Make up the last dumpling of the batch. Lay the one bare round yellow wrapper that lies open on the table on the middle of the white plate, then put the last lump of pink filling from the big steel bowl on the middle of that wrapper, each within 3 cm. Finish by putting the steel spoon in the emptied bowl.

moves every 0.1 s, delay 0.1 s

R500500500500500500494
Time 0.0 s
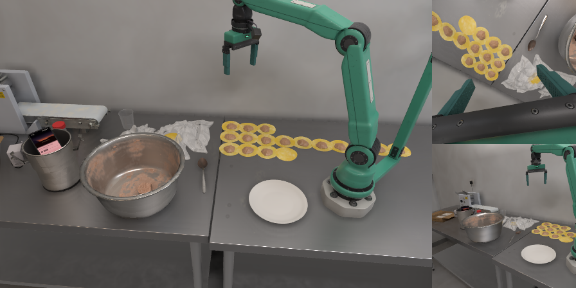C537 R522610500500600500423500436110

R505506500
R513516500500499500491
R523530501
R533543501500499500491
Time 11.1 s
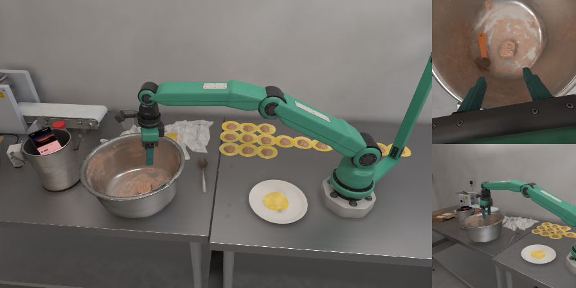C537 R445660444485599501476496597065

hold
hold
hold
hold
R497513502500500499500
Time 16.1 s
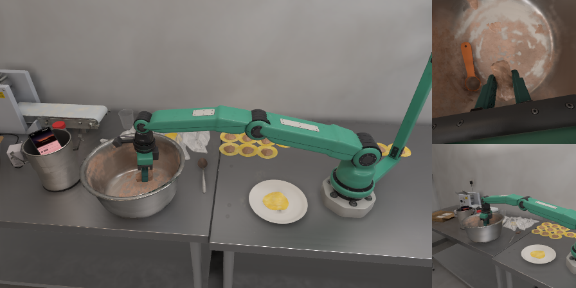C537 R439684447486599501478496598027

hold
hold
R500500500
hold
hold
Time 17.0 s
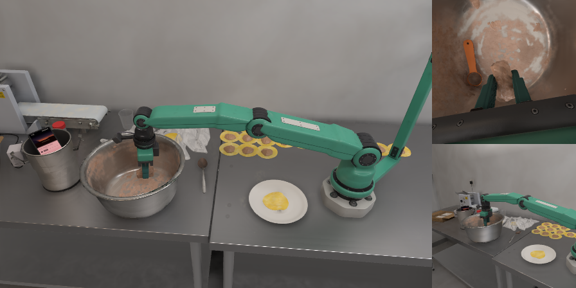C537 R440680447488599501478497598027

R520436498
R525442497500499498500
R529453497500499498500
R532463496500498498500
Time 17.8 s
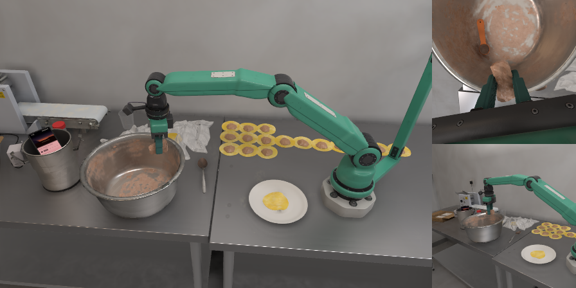C537 R456653445491600500475497597027

R558494492500495499500
R563499491500494499500
R570504490500493498500
R575510490500492498500
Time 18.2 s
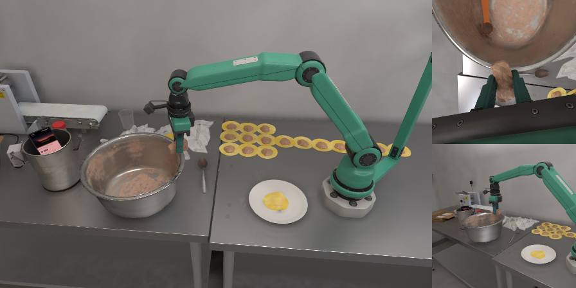C537 R473651443491600500471497596027

R577516490501491498500
R578523490501490497500
R576529491501489497500
R574535492501488497500
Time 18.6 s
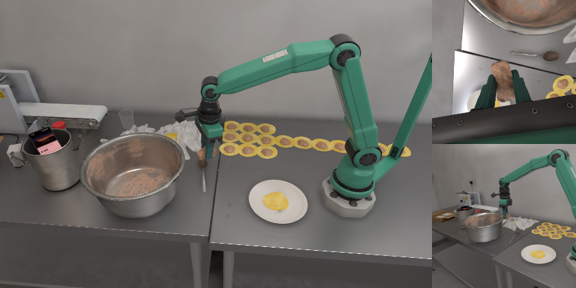C537 R496656439492600500462497592027

R572538492501488497500
R572541492501487496500
R571541492500487496500
R571542493500487496500
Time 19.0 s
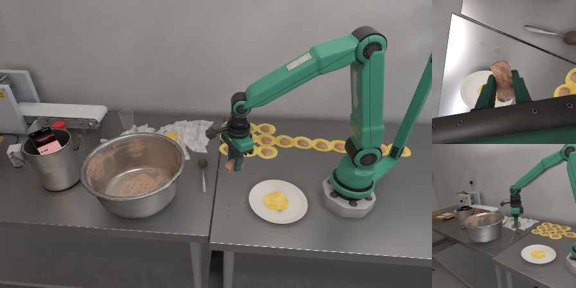C537 R518667437495600500450498586027

R569542493500487497500
R566543493500487497500
R559544494500488498500
R551544495500491498500
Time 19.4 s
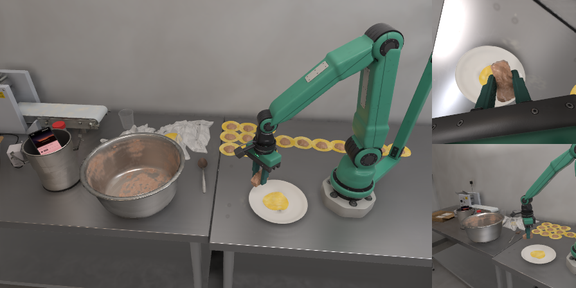C537 R538680435498600500438499579027

R539541497500494498500
R527535498500496499500
R516523499
hold
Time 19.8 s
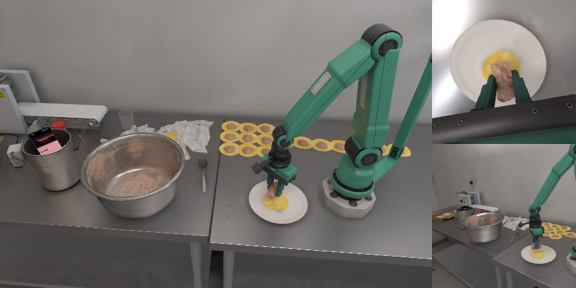C537 R550693434500600500433500574027

R503505500
hold
hold
hold
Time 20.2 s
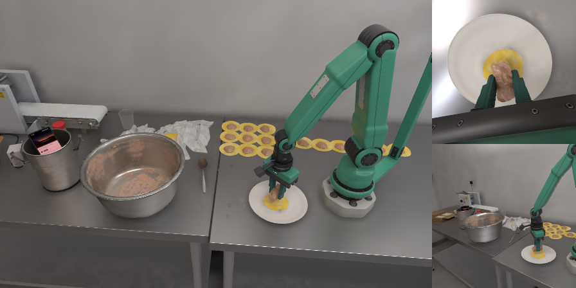C537 R551695434500600500433500574027

R500506500
R499512499
R500516499
R500516499500500500527
R500511500
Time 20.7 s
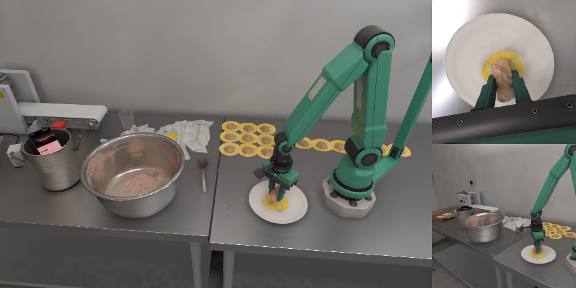C537 R551697433500600500433500574027

hold
hold
hold
hold
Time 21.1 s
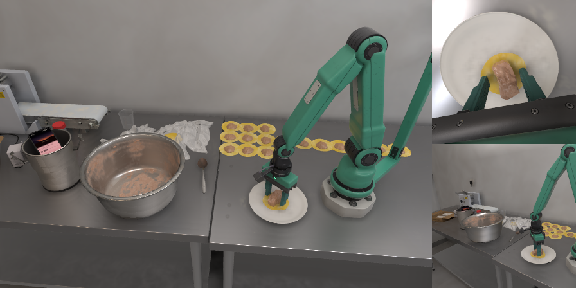C537 R551700433500600500433500574054

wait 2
R500487500
R499473500
R495457503500498500500
R487450507500495501496
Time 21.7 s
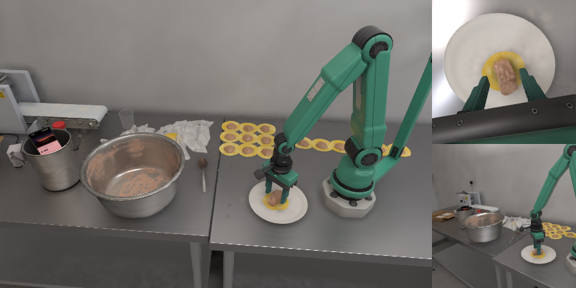C537 R551696433500600500433500574054

R471459517500489502500
R454473527500483503492
R441488535501477503500
R434497539502472504496
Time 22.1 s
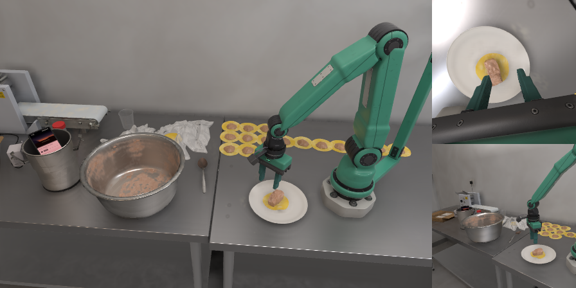C537 R542684438498600500425498566046

R431501540502469504500
R430503541503468504497
R431504540503467504500
R433504540504467504497
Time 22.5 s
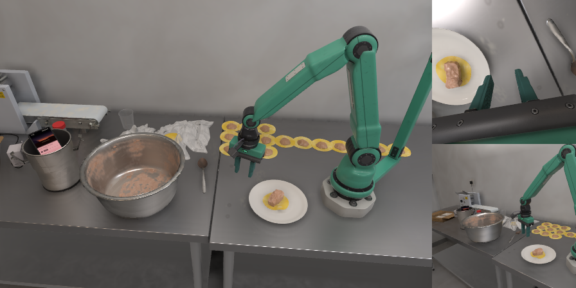C537 R522684450494600501408494539039

R434506539504468504500
R435509538504470504500
R439516536504474504500
R444523533504480503500
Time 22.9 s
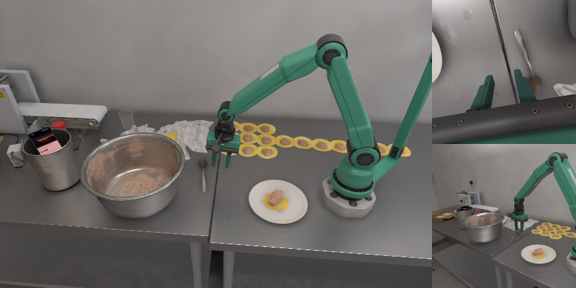C537 R502686462490599502401490507036

R454527527503487502500
R465528521
R478521513
hold
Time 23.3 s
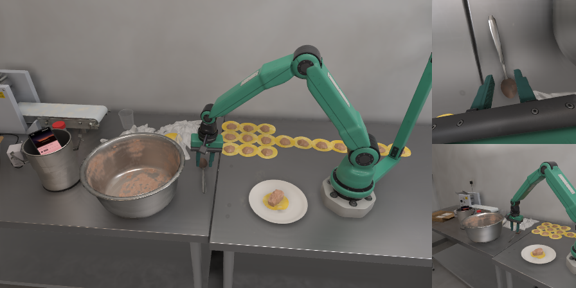C537 R488693470488599503401488492036

hold
hold
hold
hold
R503510500499501496500
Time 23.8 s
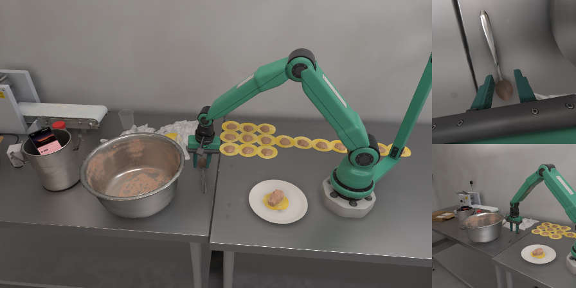C537 R486695471488599503401488492036

R506519500498502492500
R506524501497502490500
R504523501497501490500
R502517500498500492500
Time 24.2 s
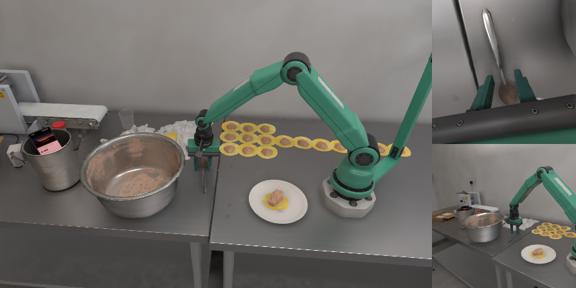C537 R488700471495600501400495494036

R501511500
hold
hold
hold
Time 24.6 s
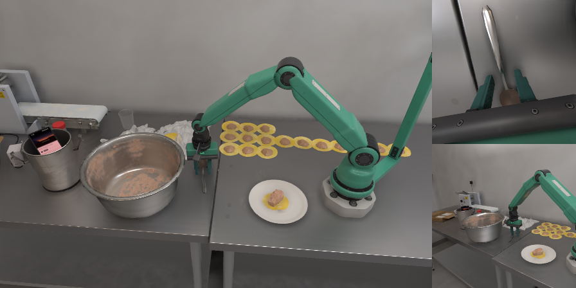C537 R488704471500600500400500493036

R500500500500500500464
hold
R500501500
hold
hold
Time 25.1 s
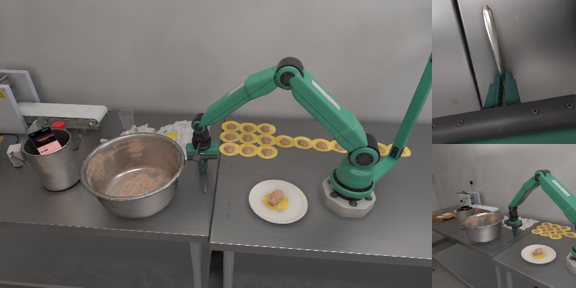C537 R488704471500600500400500493006

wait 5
R500500500500501501500
R501493501501501503500
R503485501501501505500
R505474502502501508500
R506469502503501510500
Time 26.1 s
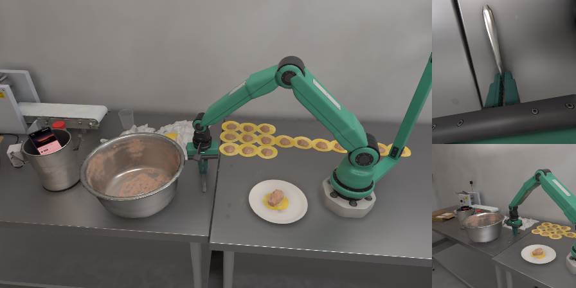C537 R488702471498600501400498494006

R505474502
hold
hold
hold
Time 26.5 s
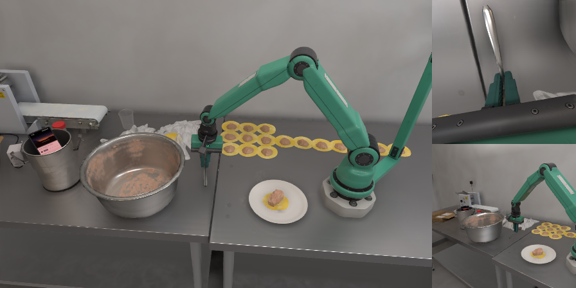C537 R490695472490599503401490495006

hold
hold
R501485501500502501500
R502470501500504501500
R503450502500507502500
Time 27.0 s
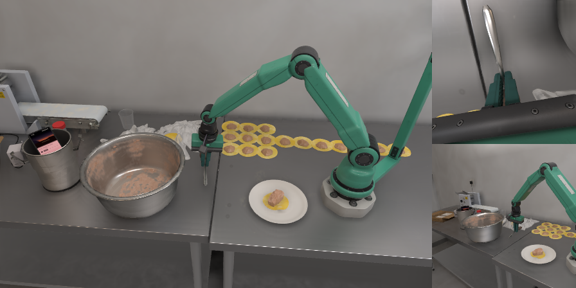C537 R490694472489599503401489495006

R505437503499509502500
R505429503499511502500
R502426501499512502500
R490429496499512502500
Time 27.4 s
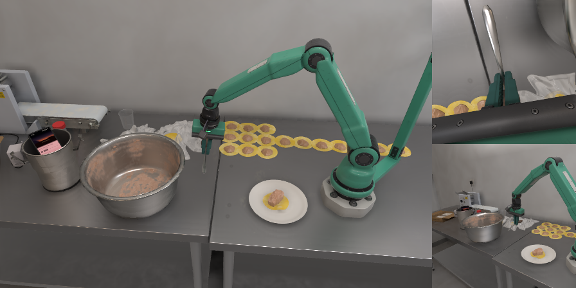C537 R491677473487599504401487503006

R476437490498512503500
R458454482498511503500
R444472476498510502500
R435488472498509502500
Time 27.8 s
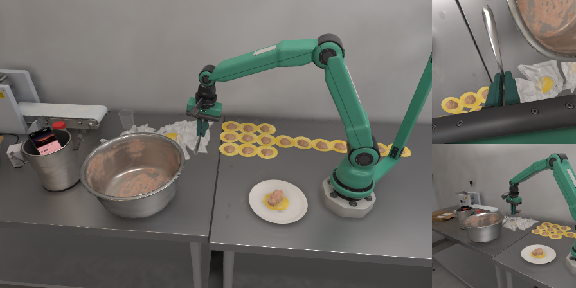C537 R486657471485599504402485516006

R431496470498508502500
R434500471498508502500
R438502472498508502500
R445504476498507502500
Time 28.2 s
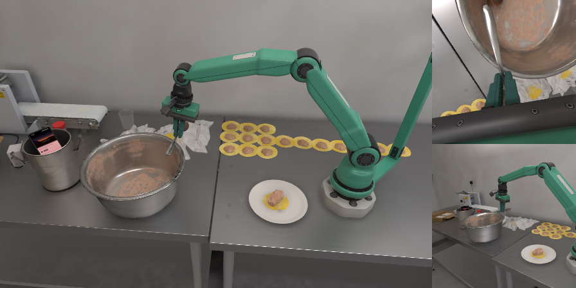C537 R466654463484599503405484525006

R452507479498506502500
R458509483499505502500
R461511484499505502500
R462520486499505503500
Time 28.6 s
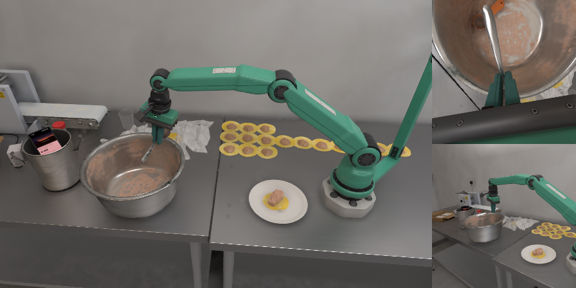C537 R450656456483599502407483532006

R461532486499505505500
R464545488499504506500
R470553492
R477558495500502504500
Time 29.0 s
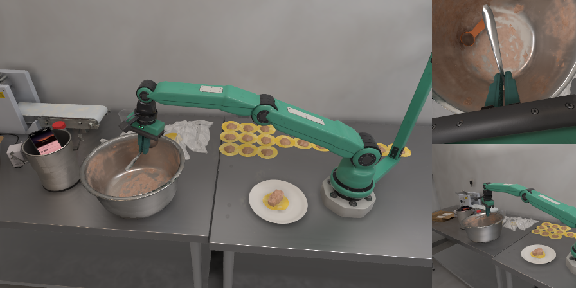C537 R439664452480598502409481537006

R484561498500501502500
R487561499
R489561500500500502500
R491554501
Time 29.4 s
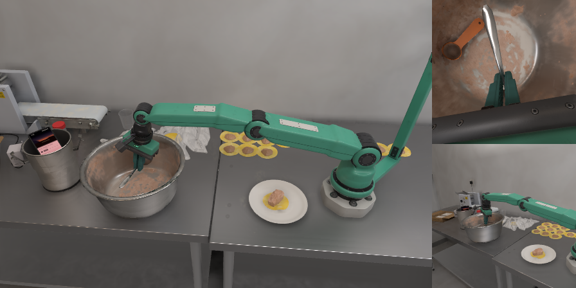C537 R433681450477597502410478539006

R493546501500500502500
R495536501500500502500
R496528500
R497520500
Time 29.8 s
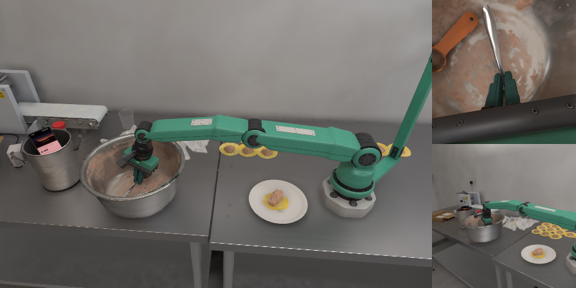C537 R430697451475597502411476539006

R498512500500500500518
R499505500
hold
hold
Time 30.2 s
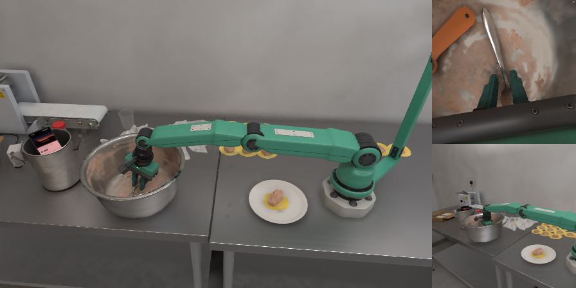C537 R430702451474597502411476539024

hold
hold
R502487500
R504473500500500500504
R507454500500500499500
